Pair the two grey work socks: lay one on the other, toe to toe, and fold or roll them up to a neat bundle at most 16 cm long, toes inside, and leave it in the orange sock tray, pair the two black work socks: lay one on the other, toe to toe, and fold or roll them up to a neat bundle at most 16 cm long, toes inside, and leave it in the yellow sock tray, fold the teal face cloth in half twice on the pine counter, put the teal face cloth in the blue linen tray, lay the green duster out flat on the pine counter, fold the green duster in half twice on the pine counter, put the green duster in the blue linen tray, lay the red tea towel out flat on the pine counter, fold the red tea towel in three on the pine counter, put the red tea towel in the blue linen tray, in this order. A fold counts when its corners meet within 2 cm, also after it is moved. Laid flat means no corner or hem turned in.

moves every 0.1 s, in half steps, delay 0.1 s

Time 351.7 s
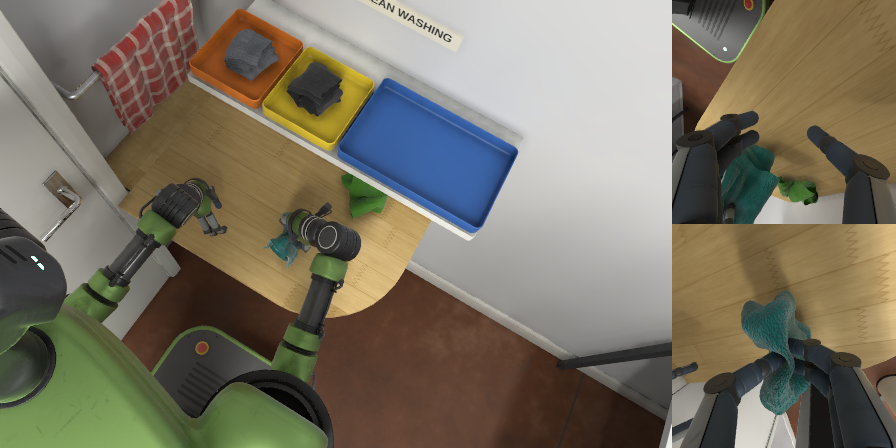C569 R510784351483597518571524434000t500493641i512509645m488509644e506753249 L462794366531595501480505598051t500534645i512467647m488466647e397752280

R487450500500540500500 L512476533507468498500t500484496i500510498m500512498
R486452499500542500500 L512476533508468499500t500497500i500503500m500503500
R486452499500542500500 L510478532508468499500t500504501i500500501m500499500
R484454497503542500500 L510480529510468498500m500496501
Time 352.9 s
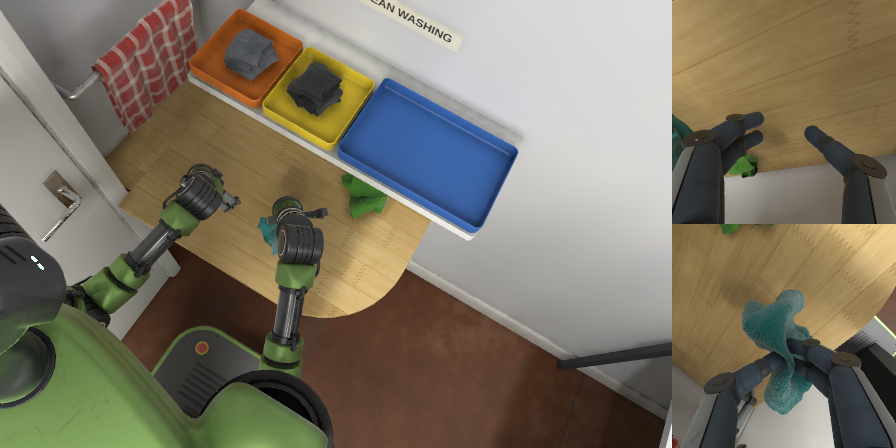C569 R505767351495597523527524407000t500493641i512509645m488509644e504754244 L466787379528593524441497581045t500532645i512470646m488470647e403754289

hold
R498498499
hold
hold
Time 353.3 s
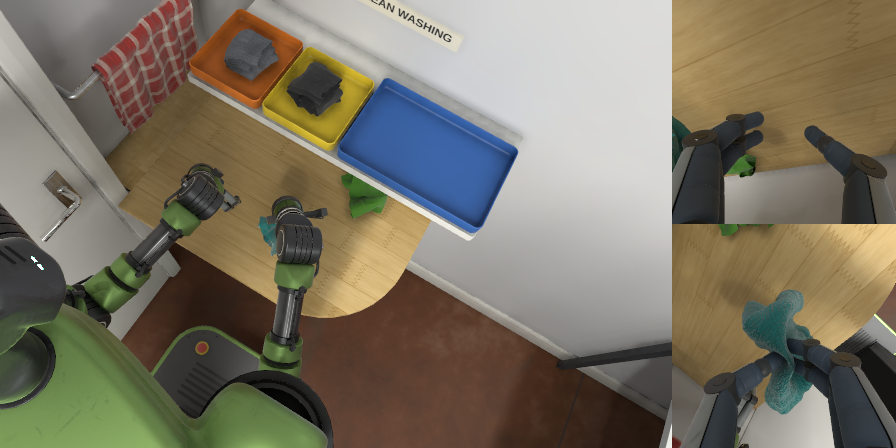C569 R505767351495597523526524407000t500493641i512509645m488509644e504754244 L466787379528593524441497581045t500532645i512470646m488470647e403754289

hold
R500500500 B499500500
R502500504 B497500500
R503498505 B495500500
R505498509 B494500500
R508498512 B493500500
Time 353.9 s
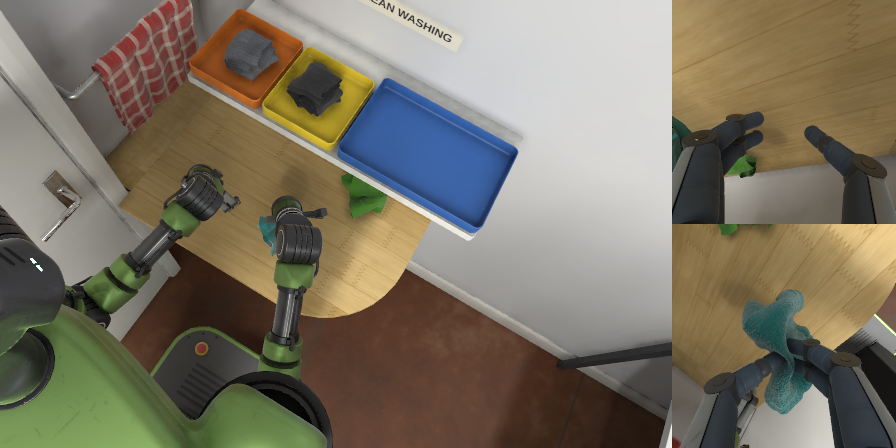C569 R505767351495597523526524407000t500493641i512509645m488509644e503754244 L465787378528593524441497581045t500532645i512470646m488470647e402754288

R510498516 B491500500
R514498521 B490500500
R515498523 B489500500
R515498525 B488500500
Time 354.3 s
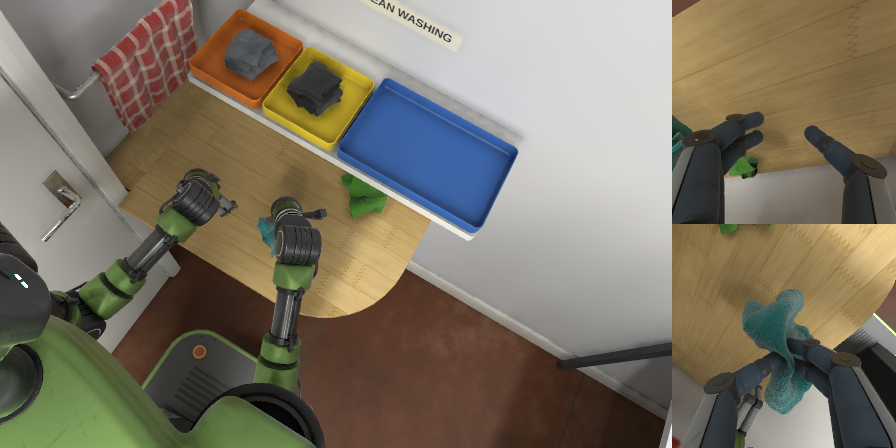C569 R504767350495597523526524407000t500493641i512509645m488509644e502754243 L463787375528593524441497581045t500532645i512470646m488470647e401754285

R517500529 B486500500
R517500529 B485500500
R519498534 B484501500
R521498535 B484501500
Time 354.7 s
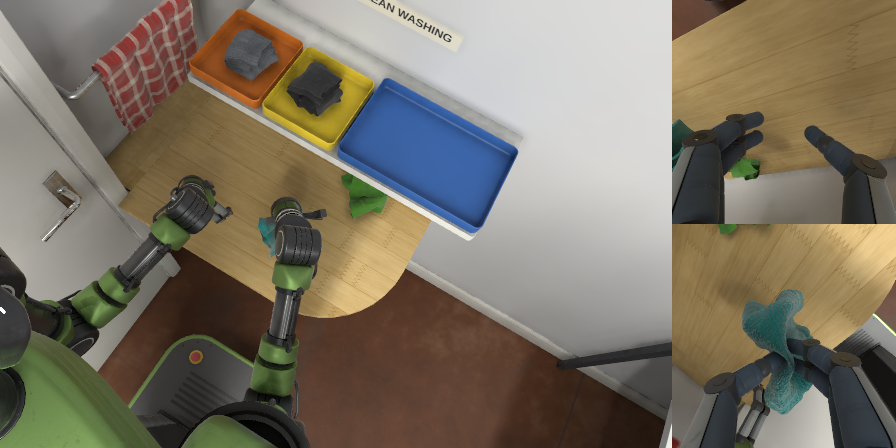C569 R504767350495597523526524407000t500493641i512509645m488509644e500753243 L461787370528593524441497581045t500532645i512470646m488470647e398754280

R521498538 B484500500
R521498538 B483500500
R524498537 B483500500
R524498537 B483500500
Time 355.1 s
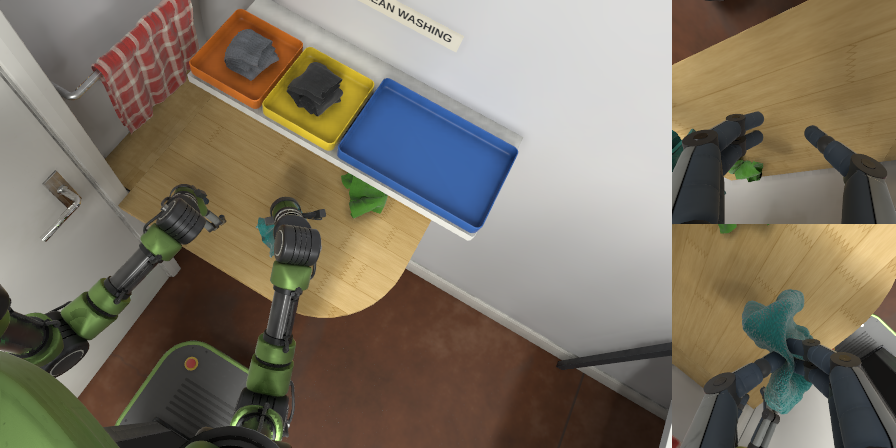C569 R504767350495597523527524407000t500493641i512509645m488509644e497752243 L457787363528593524441497581045t500532645i512470646m488470647e393754273

R524496537 B483500501
R524498537 B483500501
R523498539 B483500500
R521498538 B484500500
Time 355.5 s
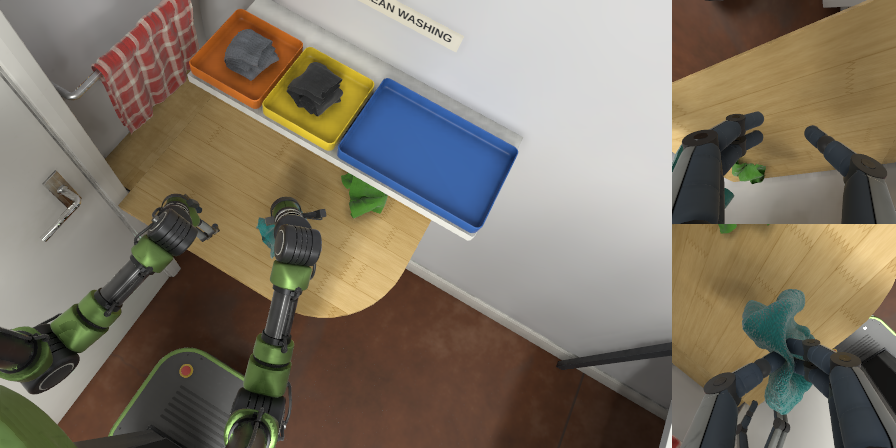C569 R504767350495597523527524407000t500493641i512509645m488509644e496751243 L453787358528593524441497581045t500532645i512470646m488470647e391754268

R521498535 B484501500
R520498532 B485501500
R519498531 B486500500
R517498529 B487500500
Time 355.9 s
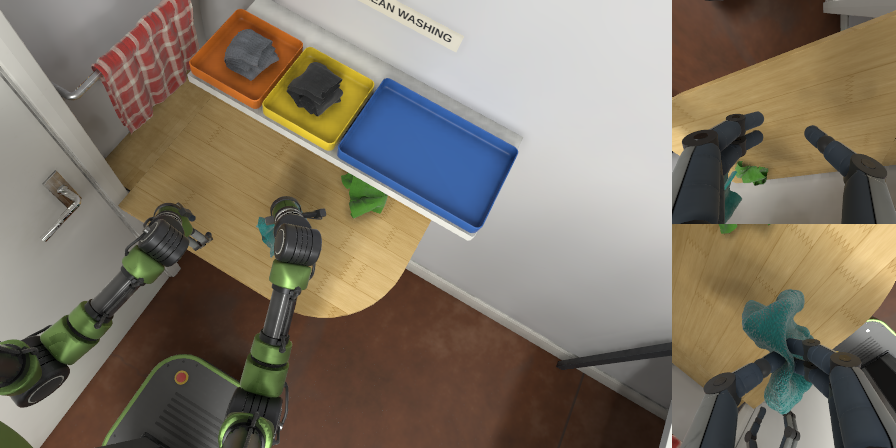C569 R504767350495597523527524407000t500493641i512509645m488509644e494749243 L450787352528593524441497581045t500532645i512470646m488470647e387754262

R517498527 B488500500
R515500523 B490500500
R512498520 B491500500
R510498519 B492500500
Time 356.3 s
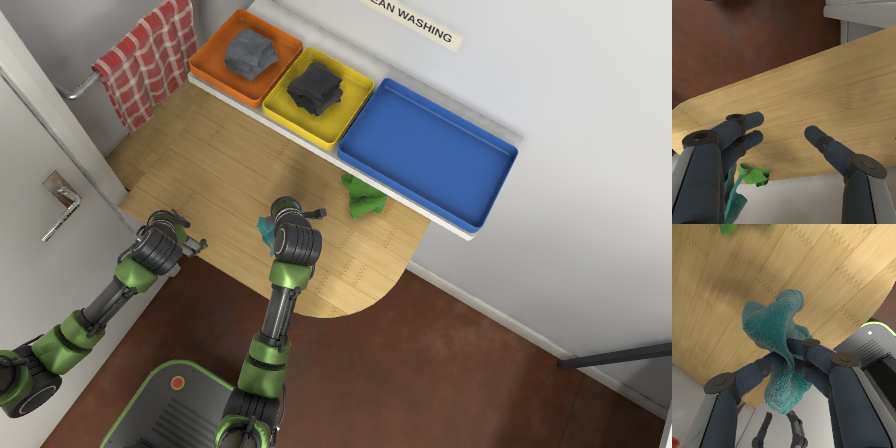C569 R504767351495597523527524407000t500493641i512509645m488509644e493747242 L447787347528593524441497581045t500532645i512470646m488470647e384754257

R509498515 B494500500
R507498511 B496500500
R505498507 B497500500
R503500505
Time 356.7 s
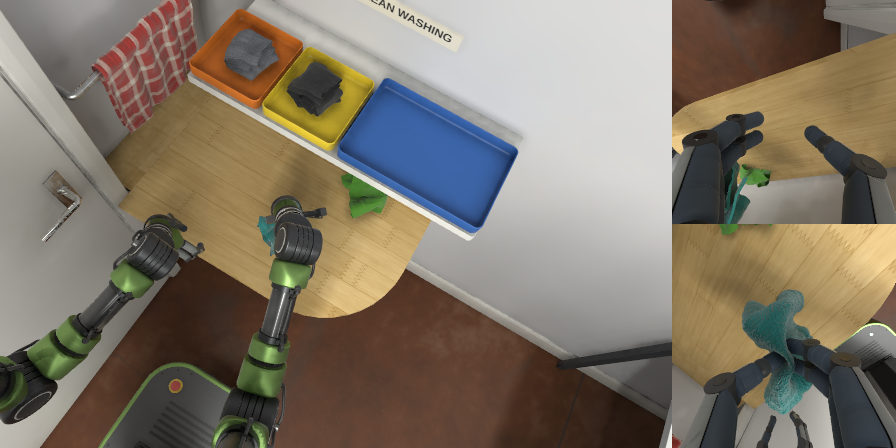C569 R505767351495597523527524407000t500493641i512509645m488509644e493746243 L446787345528593524441497581045t500532645i512470646m488470647e384754256

hold
hold
hold
hold
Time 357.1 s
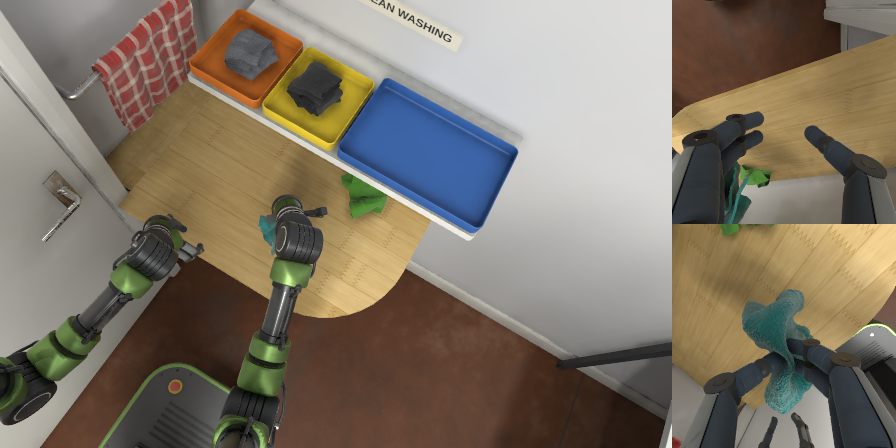C569 R505767352495597523527524407000t500493641i512509645m488509644e493746243 L446787345528593524441497581045t500532645i512470646m488470647e383754255

hold
hold
hold
L503502497498498496500
L508504496495494491500
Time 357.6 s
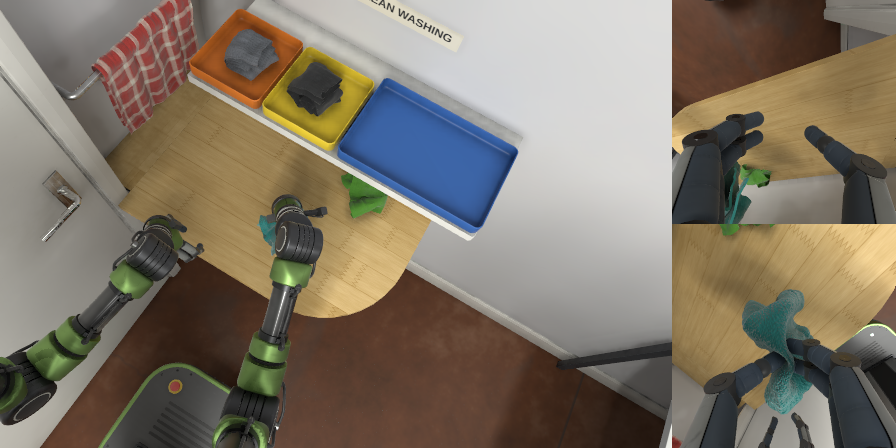C569 R505767352495597523527524407000t500493641i512509645m488509644e493746243 L446787345528593524441497581045t500532645i512470646m488470647e383754255

L515508494493490484500
L521510494488486477500
L525512492486484470500
L526514493482482465500
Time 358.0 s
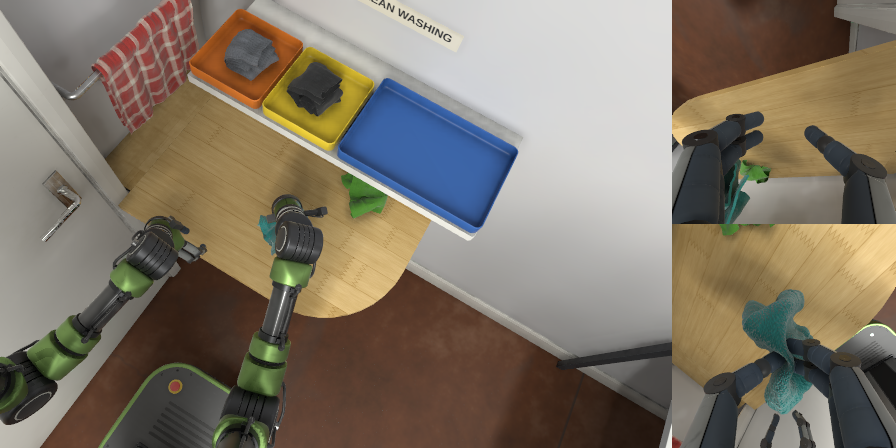C569 R505767352495597523527524407000t500493641i512509645m488509644e493746243 L449788344535591522437506577045t500532645i512470646m488470647e384754255

L529514493481480464500
L528512494479478462500
L529508496478476464500
L528506497478474464500
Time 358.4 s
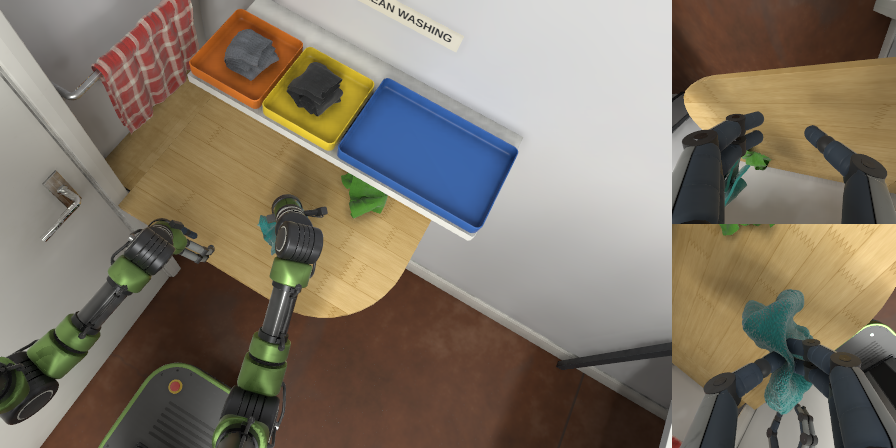C569 R505767352495597523527524407000t500493641i512509645m488509644e493746243 L454791344550585517432526568045t500532645i512470646m488470647e384754256

L527504499477474465500
L526504500477474465500
L524504502477474465500
L523502503475474467500
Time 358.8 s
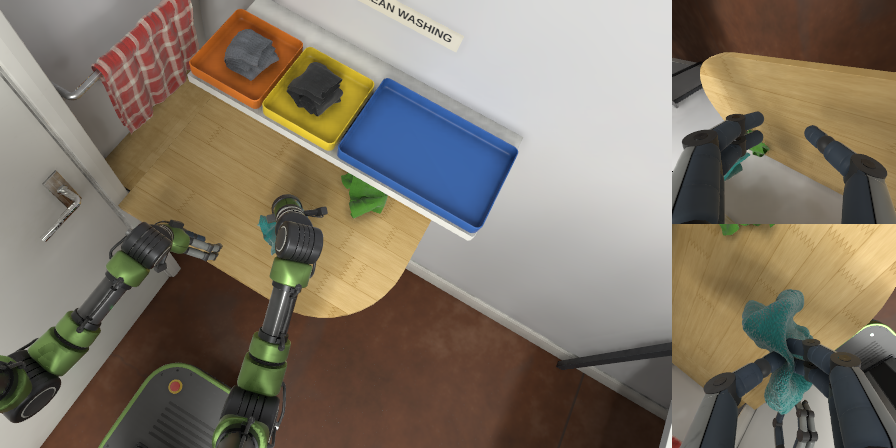C569 R505767352495597523527524407000t500493641i512509645m488509644e493746243 L458791343562577515430545556045t500532645i512470646m488470647e385754256

L522500505474474469500
L521498506474472469500
L521496506473472470500
L518496507473472470500
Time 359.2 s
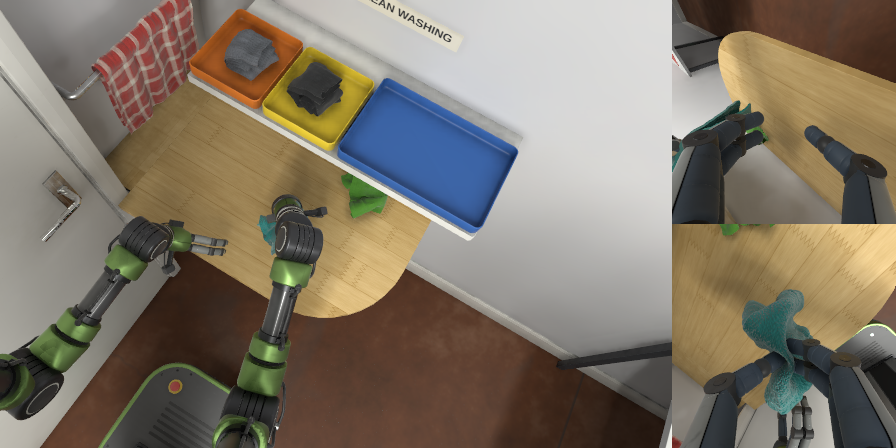C569 R505767352495597523527524407000t500493641i512509645m488509644e493746243 L462791345573566515434565536045t500532645i512470646m488470647e386754258

L516496505471472472500
L515496507471472472500
L514494509470472473500
L512494510469472475500
